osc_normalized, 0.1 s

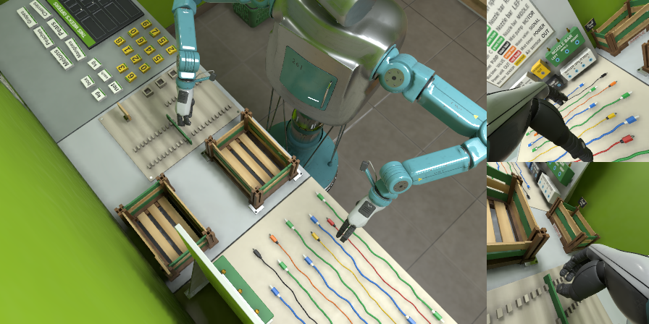R 429 -276 124, 1 2 -100, 93 37 1, 14, tips 15 32 125, 24 61 125, 6 62 125. L 407 389 219, 0 0 -100, -100 0 0, 96, tips 15 12 123, 21 -106 124, 4 -106 125. Base. Camera 868 335 1476, -30 -24 -92, -64 77 0

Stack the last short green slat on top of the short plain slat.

[0.018, -0.055, -0.041, 0.004, 0.001, -0.110, 0.70, 0.000, 0.000, 0.000, 0.000, 0.000, 0.000, 0.000, 0.000, 0.000, 0.000, 0.000, 0.000, 0.000, 0.000, 0.000, -1.00, 0.000, 0.000, 0.000, 0.000, 0.000, 0.000, 0.000, 0.000, 0.000, 0.000, 0.000, 0.000]
